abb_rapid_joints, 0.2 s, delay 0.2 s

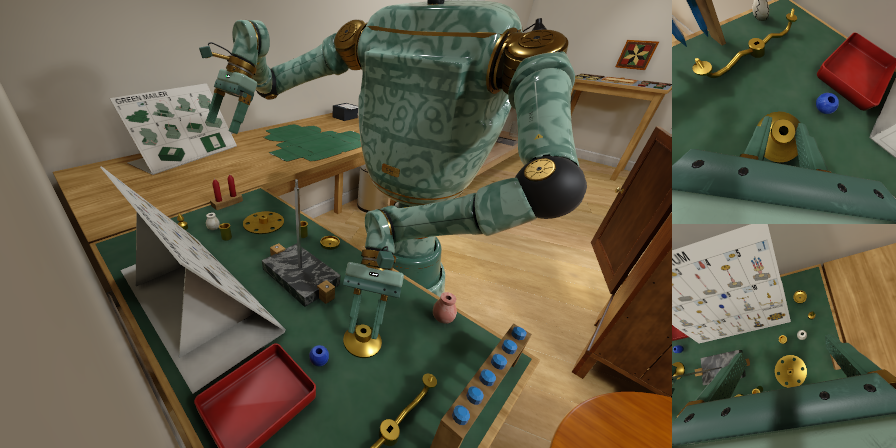R joints 48 55 -27 129 100 -126 -88, 472 -295 312, 51 1 -86, 0 -100 -1, 110. L joints 69 34 -112 100 45 -98 -26, 496 232 35, 61 35 -71, 50 -86 1, 34. Torso joints 353. Base. Camera 830 487 546, -59 -60 -54, -73 69 3
T_ROB_R: MoveAbsJ [48.0,55.3,-27.5,128.9,100.0,-125.8,-87.7], vmax, fine, tool0;
T_ROB_R: g_MoveTo 110.0;
T_ROB_L: MoveAbsJ [69.1,33.8,-111.8,99.7,44.7,-97.8,-25.9], vmax, fine, tool0;
T_ROB_L: g_MoveTo 34.1;
Set_torso [352.6];
Set_base [0.0,0.0,0.0];

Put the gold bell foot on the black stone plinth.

T_ROB_L: MoveAbsJ [69.6,34.3,-111.4,100.8,45.5,-98.7,-26.0], vmax, fine, tool0;
T_ROB_L: g_MoveTo 21.4;
Set_base [0.0,-0.2,0.0];
